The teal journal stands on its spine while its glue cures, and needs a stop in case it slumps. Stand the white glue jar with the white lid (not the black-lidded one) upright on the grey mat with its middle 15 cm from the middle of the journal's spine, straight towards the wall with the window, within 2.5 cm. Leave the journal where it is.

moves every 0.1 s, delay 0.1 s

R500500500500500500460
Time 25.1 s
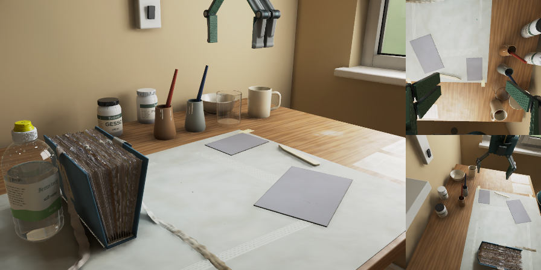C519 R521520478500600500438500578164e618354395

R494501504499503501460
R485502511498507502460
R476503517498511503460
R471503519497515504460
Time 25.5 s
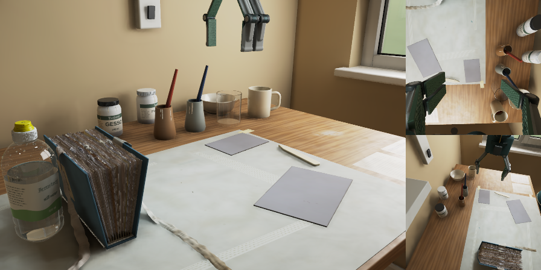C519 R518520480498600499442500581144e615355397

R466503521497516506500
R463504522498517507500
R462505521499517507500
R462506521499517507500
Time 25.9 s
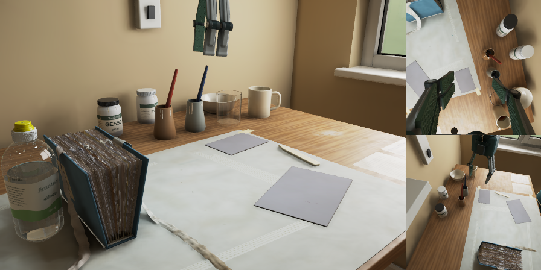C519 R501522490490599496466501594104e607359406

R463506521499518507500
R465507522500518508500
R466510522500517508500
R468512523501517508500
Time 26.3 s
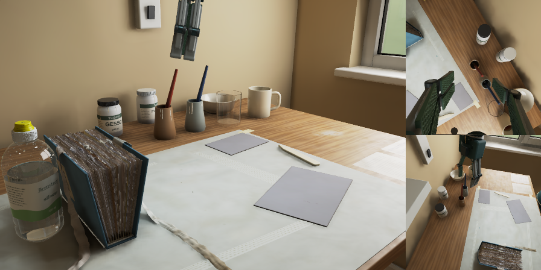C519 R485525500481598498493501600104e599365413

R470514524502518508500
R474515524502518508500
R478518526502517508500
R482521528502517508500
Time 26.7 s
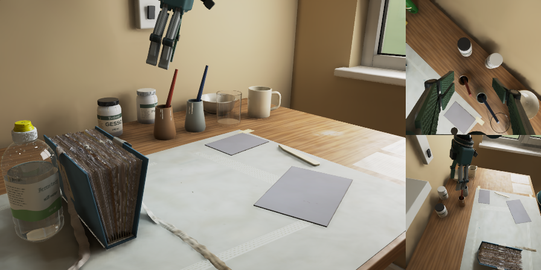C519 R474531509473596504516500599104e592371419

R487524530503517507500
R491526531504517506500
R496526529504515506500
R500523526503513505500
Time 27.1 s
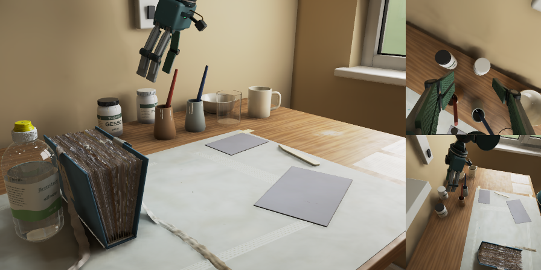C519 R467543524466593516544500590104e585378427

R502516517502509503500
R501506507
hold
hold
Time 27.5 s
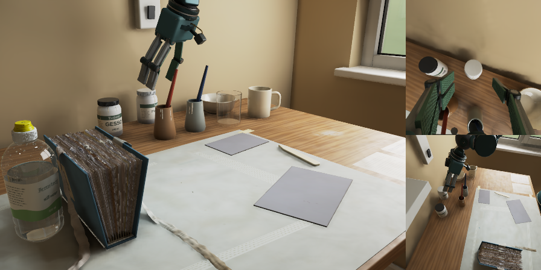C519 R467549530464591522553501585104e583382431

R499503501
R494514503
R488525506
R485532508
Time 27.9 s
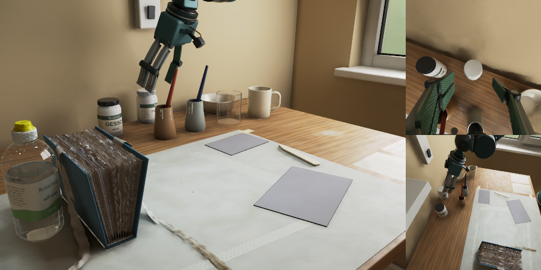C519 R466553531464591522553500585104e581384432

R485532508
R486529508
R488524507
R490519506
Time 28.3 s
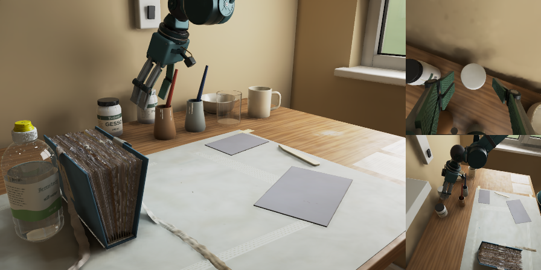C519 R459566535464591522553500585104e573395439

R493514504
R497508502
hold
hold
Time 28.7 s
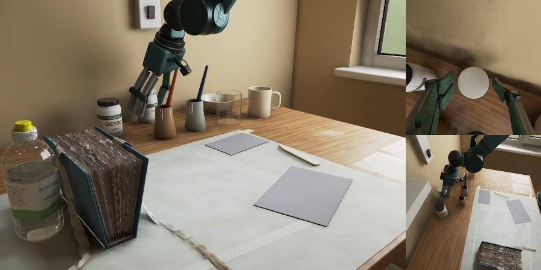C519 R457572536464591522553500585104e569400442

R500500500500500500460
R500500500500500500460
R500500500500500500460
hold
R500500500500500500460
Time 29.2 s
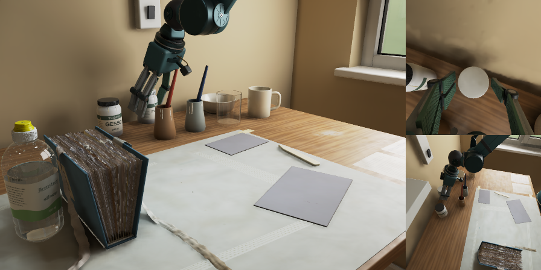C519 R457572536464591522553500585088e569400442

R500500500500500500460
R500500500500500500490
R500500500500500500490
R500500500500500500490
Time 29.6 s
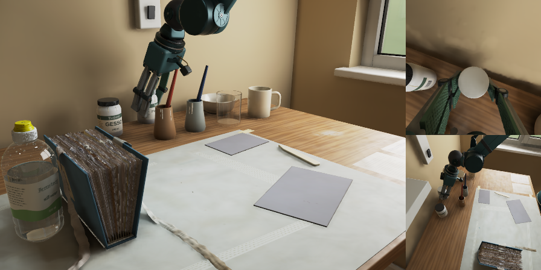C519 R457572536464591522553500585067e569400442

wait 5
R504490497
R508480494
R511469489
R510463485500499500500
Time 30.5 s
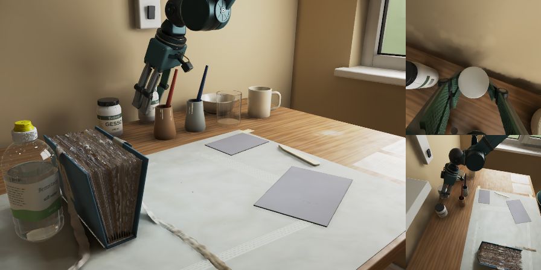C519 R459567535464591522553500585067e571397440

R508457479501497500500
R504457474501496500500
R499460468500495500500
R496465463500494501500
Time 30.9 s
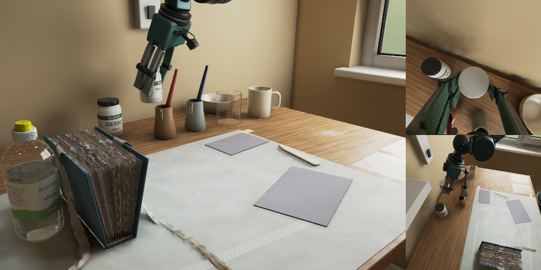C519 R462550526464591521549499587067e580383430

R493473457500492501500
R493480453499491501500
R495489450499490500500
R499496448499489500500
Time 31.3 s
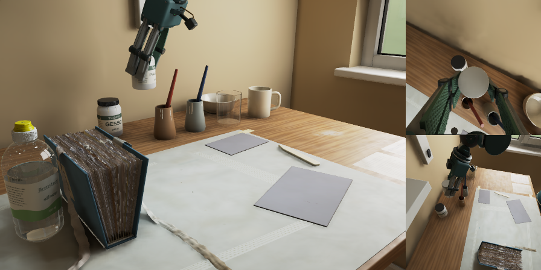C519 R460538510462591518541499591067e586374418

R503502448499490501500
R507507449499491500500
R510510449499491500500
R513513451498491499500
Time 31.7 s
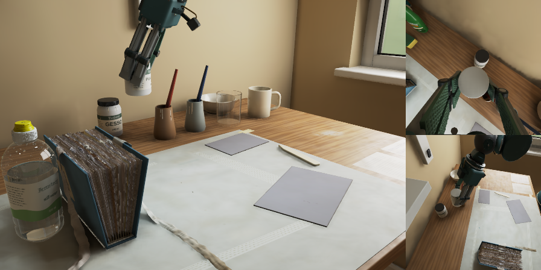C519 R460538484458590512526499597067e588369409

R516514451498492499500
R517515452498492499500
R519514452498492499500
R519515453499493499500
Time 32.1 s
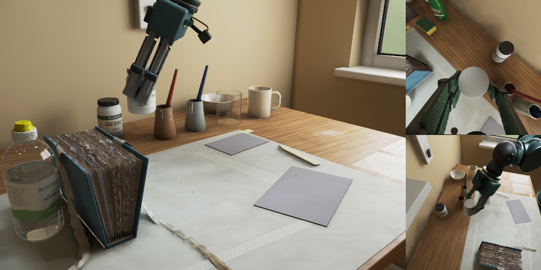C519 R466544462457590507514499599067e590366402

R519515453499494498500
R519516453498494498500
R519516453498494499500
R518516454498494499500
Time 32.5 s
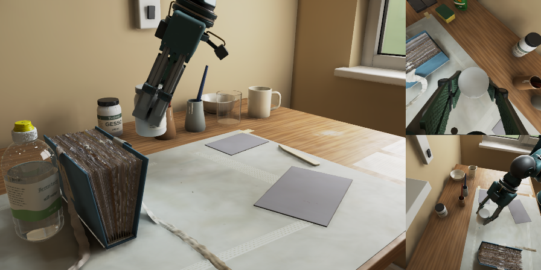C519 R474551441457590503505499600067e590364396

R517515456499494498500
R514515460499495498500
R511514467498496499500
R508513477498497499500
